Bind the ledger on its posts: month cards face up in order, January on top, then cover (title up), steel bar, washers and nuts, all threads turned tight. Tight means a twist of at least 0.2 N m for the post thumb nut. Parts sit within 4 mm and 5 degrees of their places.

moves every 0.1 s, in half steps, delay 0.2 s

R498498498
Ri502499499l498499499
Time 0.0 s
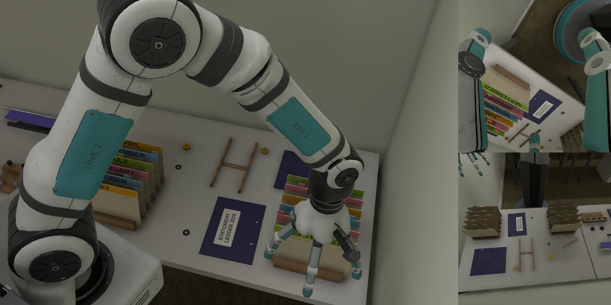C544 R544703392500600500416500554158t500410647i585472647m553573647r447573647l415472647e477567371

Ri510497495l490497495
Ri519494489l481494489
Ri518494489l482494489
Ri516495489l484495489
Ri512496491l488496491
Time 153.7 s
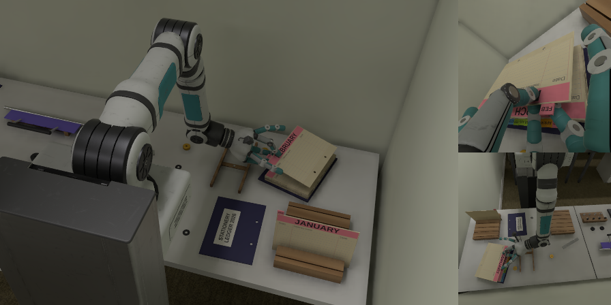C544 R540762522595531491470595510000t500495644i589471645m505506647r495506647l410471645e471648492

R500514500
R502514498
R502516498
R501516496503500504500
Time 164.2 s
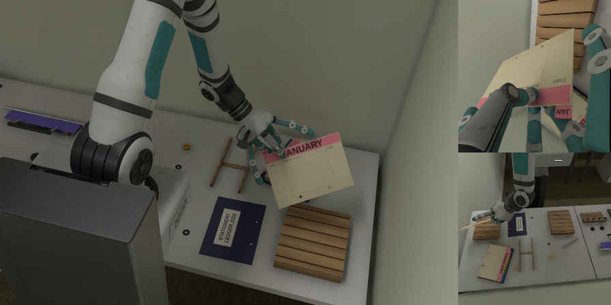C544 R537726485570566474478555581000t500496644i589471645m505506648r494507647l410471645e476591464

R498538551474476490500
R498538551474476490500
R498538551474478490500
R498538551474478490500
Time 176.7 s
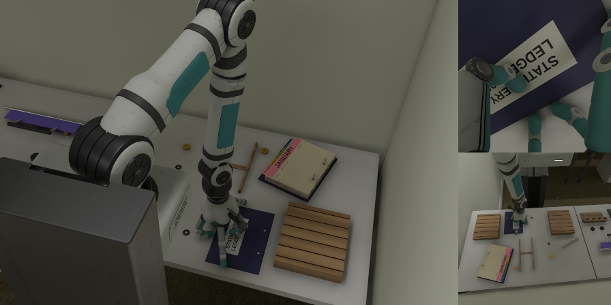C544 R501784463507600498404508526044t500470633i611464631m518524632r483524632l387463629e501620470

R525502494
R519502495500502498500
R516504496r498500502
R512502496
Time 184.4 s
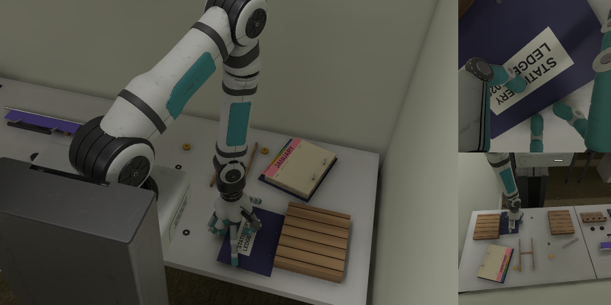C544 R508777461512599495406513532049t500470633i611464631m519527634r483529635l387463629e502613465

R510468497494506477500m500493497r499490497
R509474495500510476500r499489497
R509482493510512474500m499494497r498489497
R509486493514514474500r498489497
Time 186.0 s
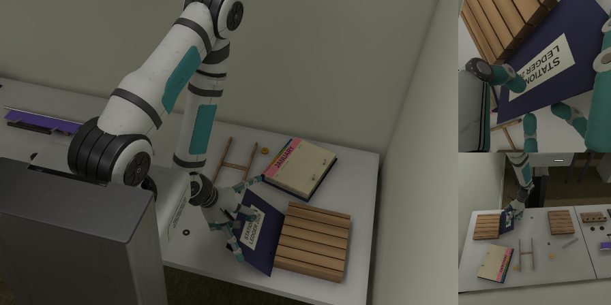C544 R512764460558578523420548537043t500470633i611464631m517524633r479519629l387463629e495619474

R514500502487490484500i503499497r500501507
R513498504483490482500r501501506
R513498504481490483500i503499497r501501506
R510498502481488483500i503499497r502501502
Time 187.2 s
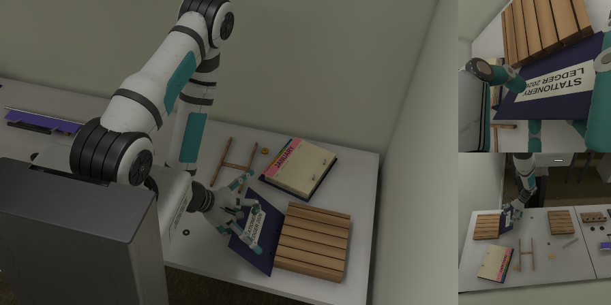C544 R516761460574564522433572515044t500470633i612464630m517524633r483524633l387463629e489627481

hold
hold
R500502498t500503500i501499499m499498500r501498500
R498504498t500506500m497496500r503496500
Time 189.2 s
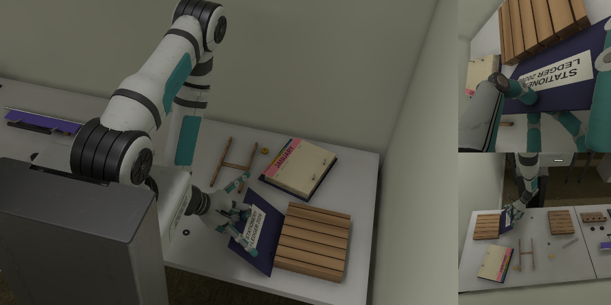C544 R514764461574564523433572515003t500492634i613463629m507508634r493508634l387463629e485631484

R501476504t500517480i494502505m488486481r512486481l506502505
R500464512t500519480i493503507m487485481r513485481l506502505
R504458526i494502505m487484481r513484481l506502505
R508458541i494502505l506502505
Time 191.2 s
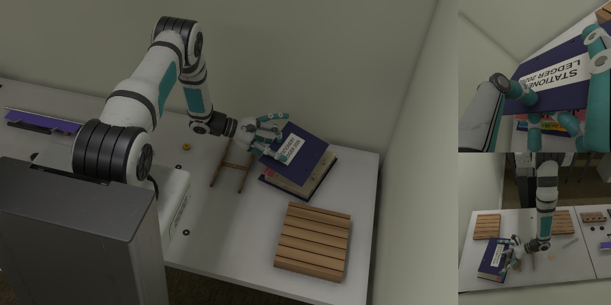C544 R545756532596524489477597509002t500493632i589471645m506507633r494507633l411471645e472652492

R525532494
R515520492
R507510495
hold
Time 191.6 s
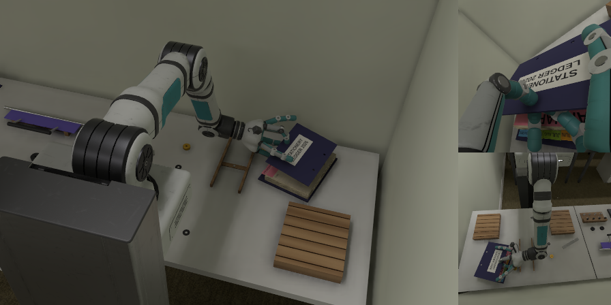C544 R551763534597521487480598509002t500493632i589471645m506507633r494507633l411471645e475662490

hold
R502496500500500502500
R505496503501502504500
R504504501
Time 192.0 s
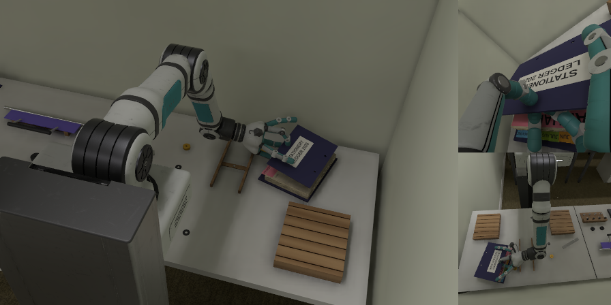C544 R551763534597521488480598509002t500493632i589471645m506507633r494507633l411471645e475663490

R502512500502500502500
R502514498503500504500t500519480m489483481r511483482
R502508498505500507500
R503502495508500511500
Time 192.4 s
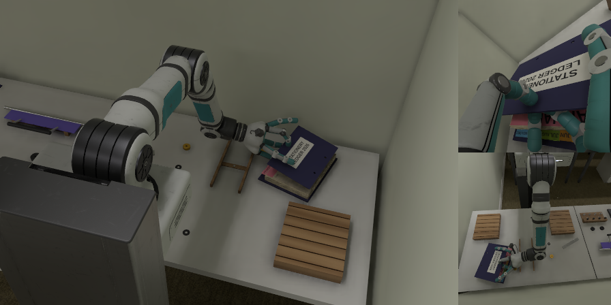C544 R552766534596524487477597510002t500493632i589471645m506507633r494507633l411471645e475664490

R505500493508500515500
R505498495508500513500
R503498495505500507500
R501498496503500504500
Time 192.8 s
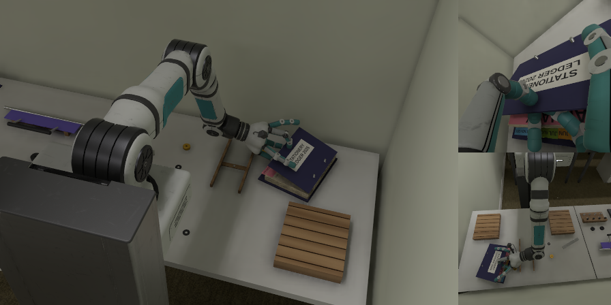C544 R552767534594533489469594516002t500493632i589471645m506507633r494507633l411471645e477658490

R502498498
hold
hold
R502500498t500515486m492486487r508486487
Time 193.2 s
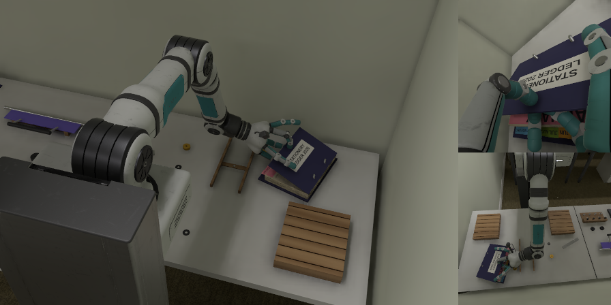C544 R552767534593535489467593517002t500493632i589471645m506507633r494508633l411471645e477657490

Rt500506496m497495496r503495496
R502500498t500499500m500501500r500500501
Rr500501500
R500500498t500499500m500501500r500501500
R498498498t500499499m500501499r499501499
R494498503t500496499i502499499m501502499r499502499l498500499
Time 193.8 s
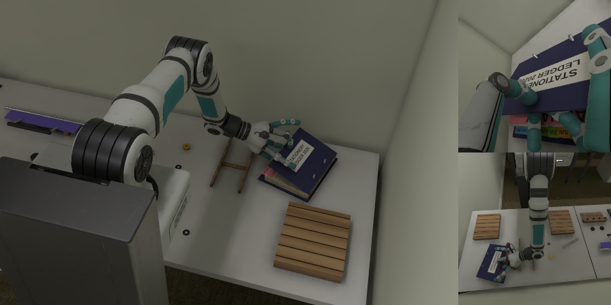C544 R552767534593535489467593517005t500491633i589471645m507509634r493509634l411471645e477658490

R489498506t500494500i509497496m502503499r498503499l491497495
R477496512i513496493l487496492
R467492519t500498501i513496492l487496492
R458470527i513496491m500501500l488496491
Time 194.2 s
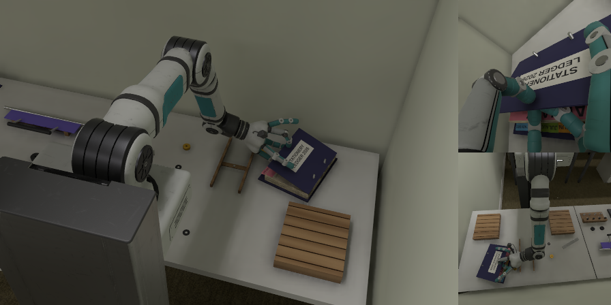C544 R550767535593535489467593517012t500486632i597469641m509511633r492511633l404469641e475658491

R456448527501500504500t500499500i511496491m500501499r499501500l491497493
R480448515506502515500t500497500i508497493m501502500r499502500l492498494
R510462500512504526500m501502500
R535482489513506534500i502499498l496499497
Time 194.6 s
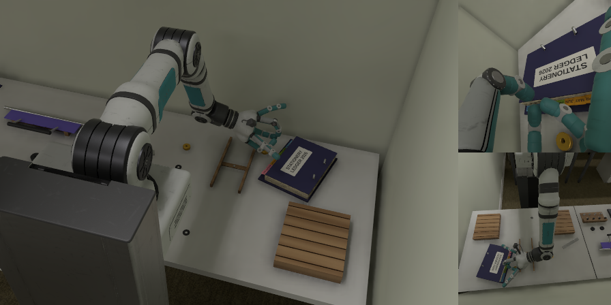C544 R542759541591539490463591519015t500485633i609465633m509513633r491512633l392465632e471649492

R544496483514506536500l498499498
R546502481516506536500
R546502481516506536500i504499496
R547504479514506536500
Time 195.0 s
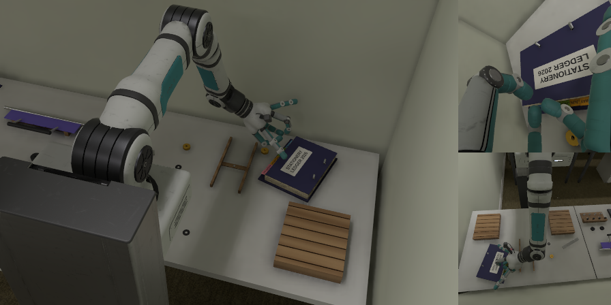C544 R550758538578563492442576530018t500483633i608464633m510514633r490514633l388464630e480635487

R547504479514506536500
R546502481516504536500i502499498
R546502481516504536500
R546502481513506534500
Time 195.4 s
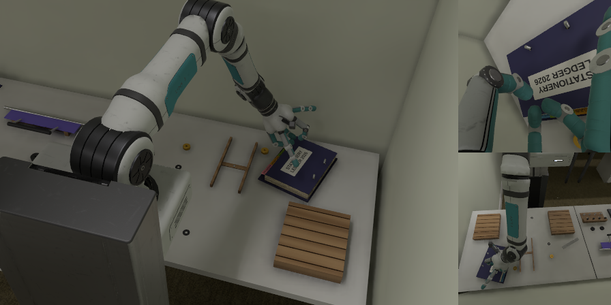C544 R559759534557582497426554540018t500483633i608465633m510514633r490514633l387463629e492629480

R546504481513506534500i504499496
R543506479515504534500
R541504480515504532500
R542504482513504534500i502499498
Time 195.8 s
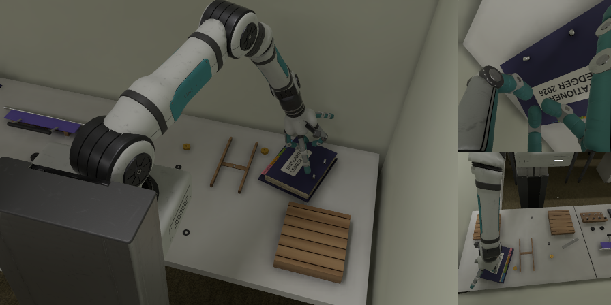C544 R569761531535594505417528548018t500483633i608465633m510514633r490514633l387463629e503628472

R542504482514504536500i505499496
R538516484513504532500
R530528487512502524500i504499496
R517530491508502515500i503499497
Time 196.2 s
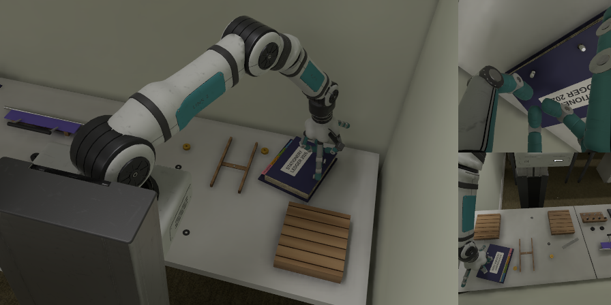C544 R578763527511599513415502552018t500483633i610464632m510514633r490514633l387463629e513636465

R503524495i503499497
R498512498
R496502499500500500500
R498498498
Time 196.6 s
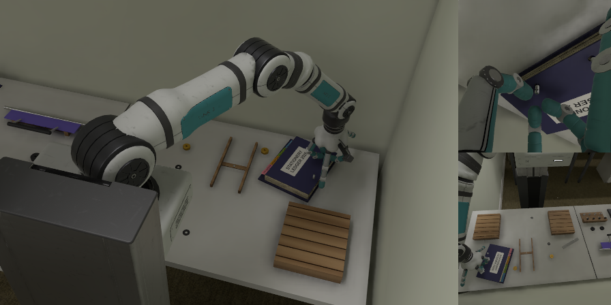C544 R580769526504599517415494553018t500483633i611464631m510514633r490514633l387463629e516644463

hold
hold
R498502498
R498508498
R498516500
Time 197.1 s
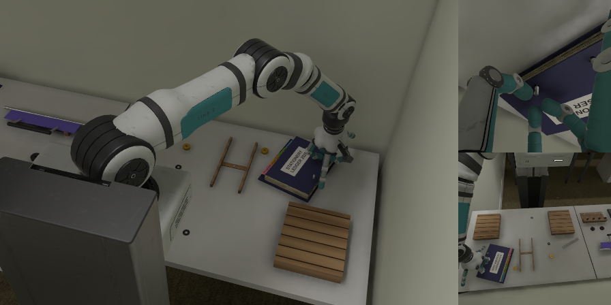C544 R580769526504599517415494553018t500483633i612464631m510514633r490514633l387463629e516644463

R500522500
R500520498
R498514498t500501500i501499499m499499500r500499500
R498506498t500504500m497496500r502496500
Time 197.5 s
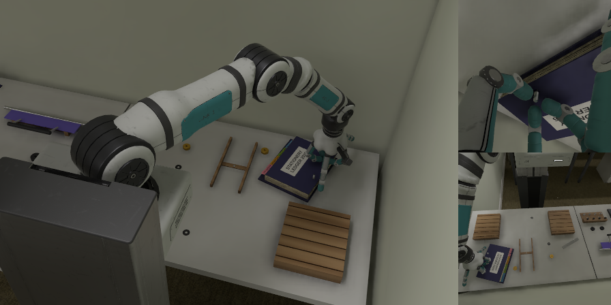C544 R580774526504599516415494553018t500483633i612464631m510514633r490514633l387463629e517649464

Rt500505500m497495500r503496500
Rt500505500m497495500r503496500
Rt500505500m497495500r503496500
Rt500505500m497496500r503496500
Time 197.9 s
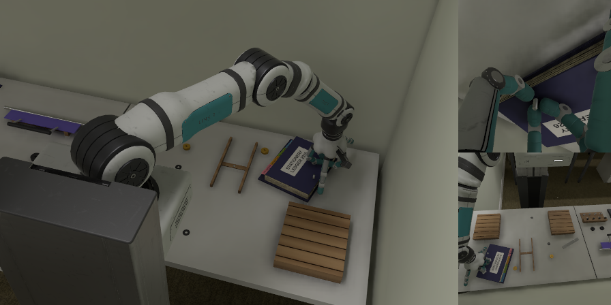C544 R580775526504599517415494553010t500487633i612463630m507510633r492511633l387463629e517650464

Rt500505500m499500500r504496500
Rt500505500r501499499
Rt500505495m496495495r504495494l501500501
Rt500512488i497501503m491488489r508489488l504501504
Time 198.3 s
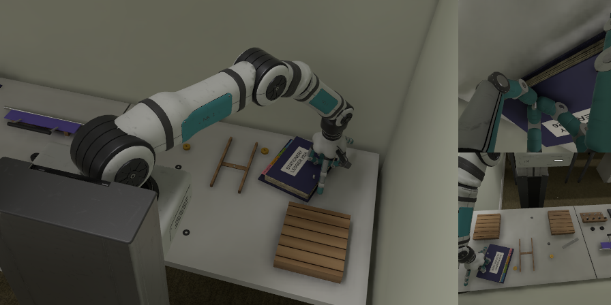C544 R580775526504599517415494553003t500492633i612463630m506508633r494508634l387463629e517650464

Rt500517481i494502505m488483482r512483481l506502505
Ri492503507l506502505
Rt500518481m488483482r513484482l506502505
R498498498502508500500i494502505l506502505
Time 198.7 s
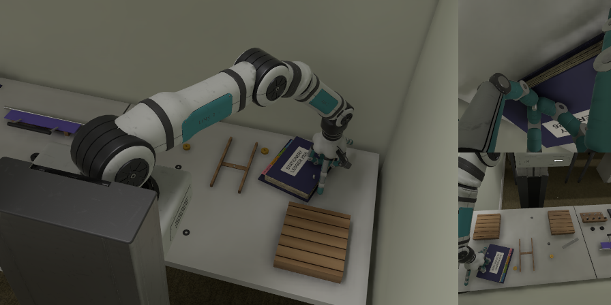C544 R580775526504599516415494553001t500493632i608464633m506508632r494507633l392465633e517650464

R498498498502516500500i494502505l506502504
R499498496500522500500l506502504
R501498492500528500500l506502504
R501498482500534500500i499501501m487483482l507502504
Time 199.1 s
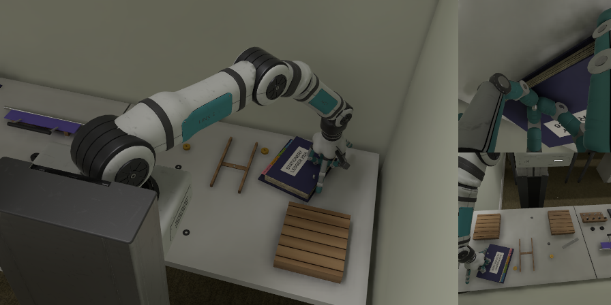C544 R580775526505599516420494559001t500493632i601467639m506507632r495507633l399467638e516649464

R504498473500542500500
R503498469502548500500t500517482l506502503
R502498471502552498500l505502503
R502498473500548498500
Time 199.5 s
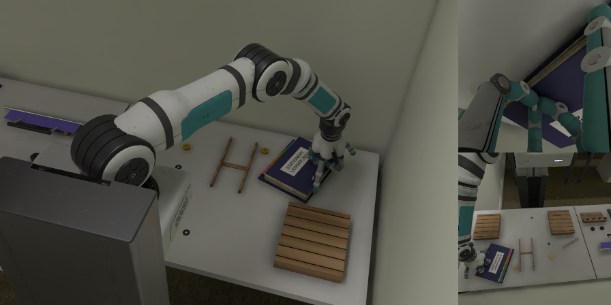C544 R580775523509599514437495578001t500494632i598458639m506507633r495508633l406469642e517645463

R500498476502542500500
R500498476502540500500
R500498474500538498500
R498498476500538498500
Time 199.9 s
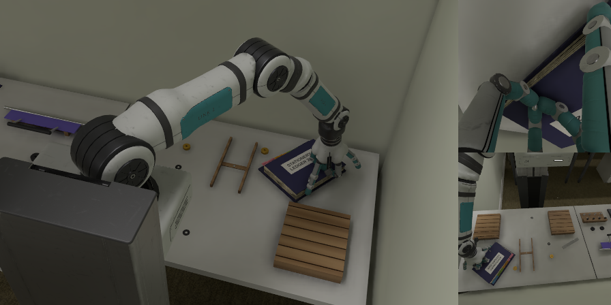C544 R581775517512599511463494593001t500494632i598458639m506507633r495508633l410471645e517642462

R496498476502538500500
R494498477502538500500
R494498477500538498500
R495498479500538498500
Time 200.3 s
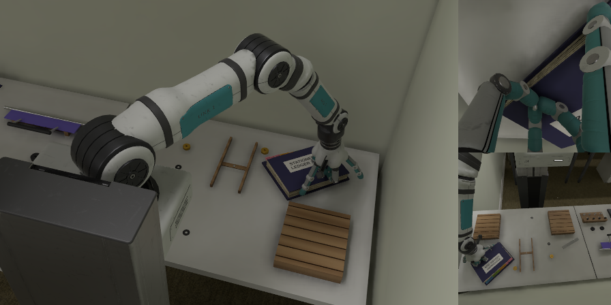C544 R581775512514599508485495599001t500494632i598458639m506507633r495508633l410471645e517639462

R493500479502538498500
R493500479502538498500
R491498479500538500500
R491498481500540500500
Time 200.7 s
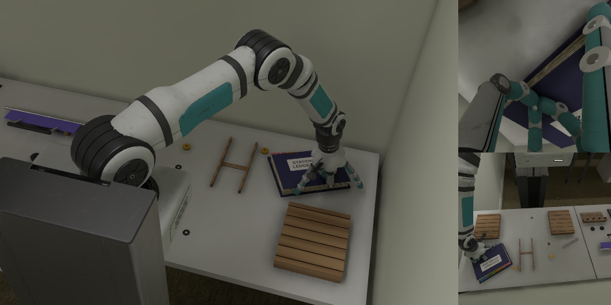C544 R579775507516599504508495600001t500494632i598457638m506507633r495508633l410471645e517637461

R491500483500540498500
R491500483500538498500
R491500483500538498500m486484482l501500500
R492500487500534498500
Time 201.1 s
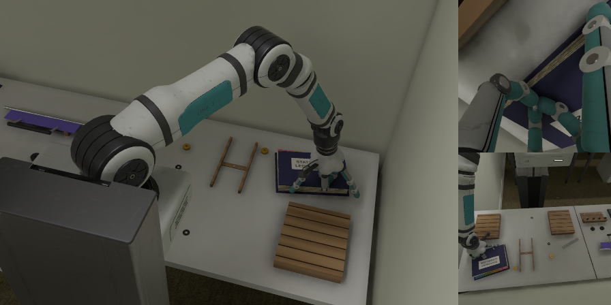C544 R578775503516599500531495595001t500494632i598457639m506507633r495508633l410471645e517635461

R495500491500526498500
R497500494500504498500
R499500496500478498500
R501498496500476498500
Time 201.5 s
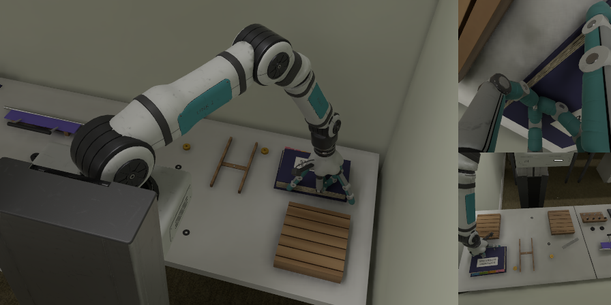C544 R576775501516599497545495589001t500494632i598457638m506508633r495508633l411471645e516634461

hold
hold
hold
Rt501516484i501500499m487485483r512485483
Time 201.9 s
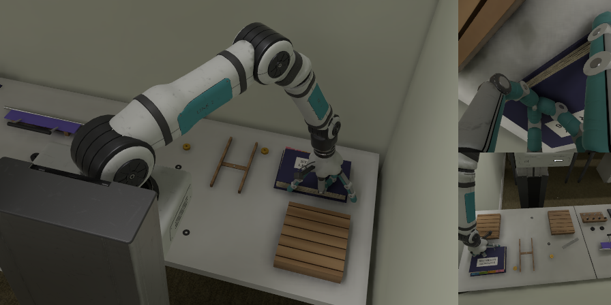C544 R576775501517599499533495594001t500494632i600467640m506508633r495507633l411471645e517634461

Rt500508493i500501500m494493493r506493493
Rt500499500i501500500m500499500r500499500
Rm500501500r500501500
Rt500499500i501500499m501501500
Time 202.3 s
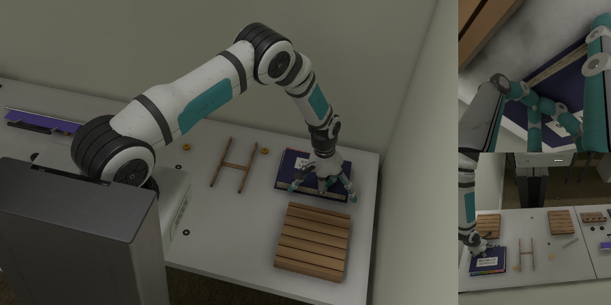C544 R577775501517599499533495594002t500493632i599468641m506507633r494508634l411471645e517634461

R498500498t500499499r500501499
Rt500498499m501502499r499501499
Rt500494499i502499499m503505500r497504499l496499498
Rt500492500i508498494m505508500r495506499l487496493
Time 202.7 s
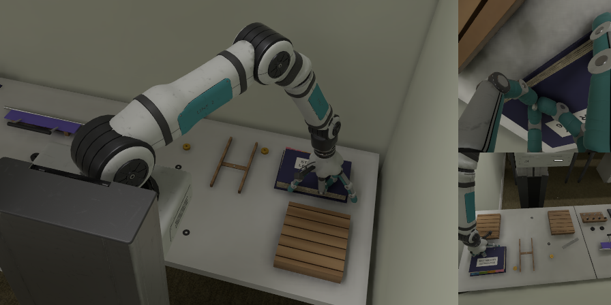C544 R577775501517599499533495594005t500491632i600467640m507509632r493509633l411471645e517634461

Ri509497492m505508501r496505500l484495491
Ri505498495m505507501r498502500l485495490
Ri504499496l490497492
Ri508498493m503504501l492497493
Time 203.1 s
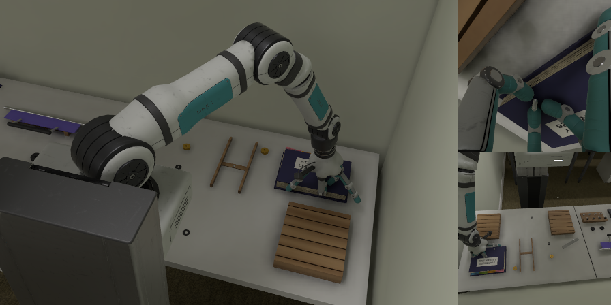C544 R577775501517599499533495594020t500483632i605466636m511516632r489514633l395466636e517634461

R498494498m500500501
R498486498t500503498i506498494m498497499r502497498l495498495
R498474498t500507495i501499499m495493495r505494495l500501500
R498464500t500511493i498500501m494491493r507492493l504502504
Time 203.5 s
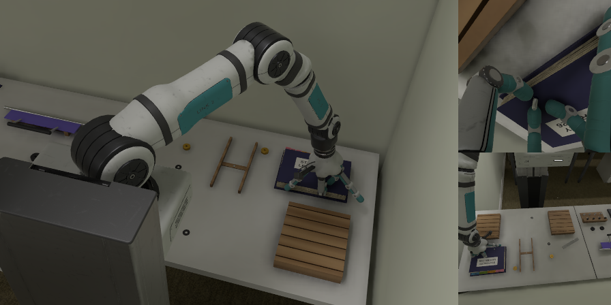C544 R576774501517599499533495594021t500483632i609465632m512517633r490514632l389464631e516633461

R479460505500498502500t500506496i499500501m496495496r504496496l503501503
R447464512500494502500t500495502i503499497m502502501r497504501l499500500
R420474520500492502500t500485506i504499497m506508505r492511505l496499496
R405490525498492502500t500485506m506509505r492512505
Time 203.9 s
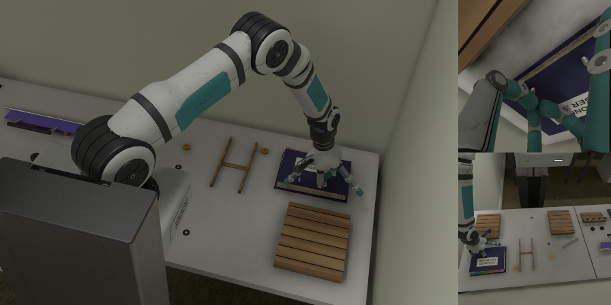C544 R571767502516599500531495595006t500491627i606465635m508511628r494508628l392465633e513624461

R401500525499492504500i504499497
R401502525499490504500i504499496l496498496
R400500523501490504500
R400500523501492504500i503499497
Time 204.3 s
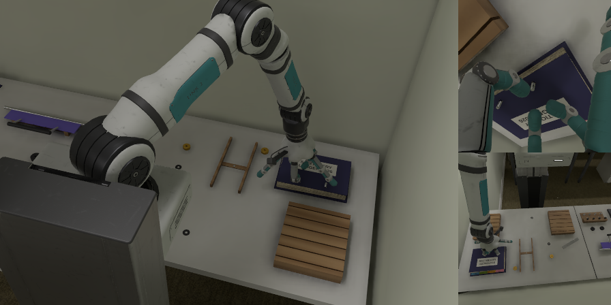C544 R550766508514599500525497597032t500476633i610464632m514519632r486519632l391465633e504618467

R400502523499492504500i503499497
R401500525499490504500l497499497
R401500525501490504500i503499497
R402502523501492504500
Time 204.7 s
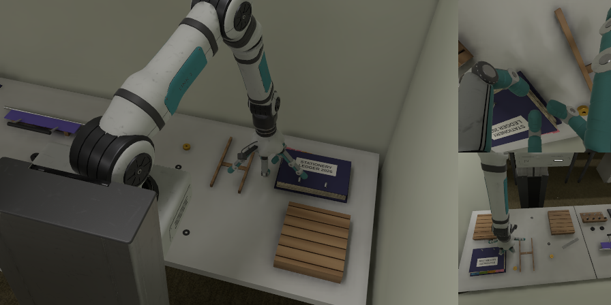C544 R528766514512599500518498598033t500476633i610464632m514520633r486520633l389464631e494614473

R402502523499492504500
R403500525499490504500i503499497
R403500525501490504500
R400502523501492504500
